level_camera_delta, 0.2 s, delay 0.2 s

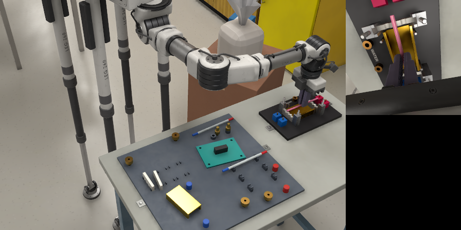R 453 982 1175, 0 100 -1, 48 -1 -88, 5. Base. Camera 1038, 0 66 75, 100 0 0

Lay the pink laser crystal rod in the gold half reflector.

R499506500500500500501 B500500500
